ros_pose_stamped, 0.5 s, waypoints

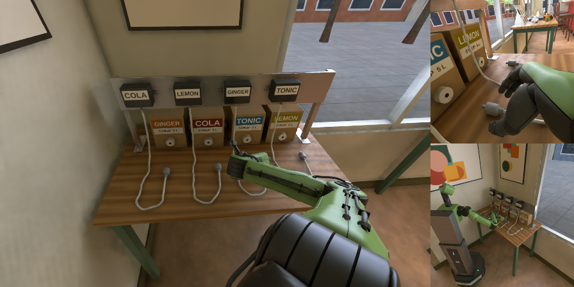R 375 -576 72, 49 -46 -74, -61 -79 8, 54, tips 15 12 124, 23 81 125, 7 81 125, -10 40 66. Base. Head -46 40. Camera 109 -61 631, 53 -55 -65, -72 -70 0
pose: {position: {x: 0.3755, y: -0.5758, z: 0.0721}, orientation: {x: 0.888, y: -0.286, z: 0.326, w: 0.151}}
gripper: {position: 0.0541}
thumb: {thumb_x: 0.0153, thumb_y: 0.0122, thumb_z: 0.1241}
index: {index_x: 0.0234, index_y: 0.0814, index_z: 0.1251}
middle: {middle_x: 0.0065, middle_y: 0.0812, middle_z: 0.1250}
ring: {ring_x: -0.0103, ring_y: 0.0401, ring_z: 0.0662}
base: {forward: 0.0000, left: 0.0000, turn_left: 0.000}
head: {pan: -0.800, tilt: 0.701}

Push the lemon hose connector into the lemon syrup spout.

pose: {position: {x: 0.3819, y: -0.6089, z: 0.0458}, orientation: {x: 0.889, y: -0.289, z: 0.324, w: 0.142}}
gripper: {position: 0.0460}
thumb: {thumb_x: 0.0154, thumb_y: 0.0182, thumb_z: 0.1241}
index: {index_x: 0.0234, index_y: 0.0784, index_z: 0.1251}
middle: {middle_x: 0.0065, middle_y: 0.0787, middle_z: 0.1250}
ring: {ring_x: -0.0093, ring_y: 0.0401, ring_z: 0.0662}
head: {pan: -0.799, tilt: 0.701}
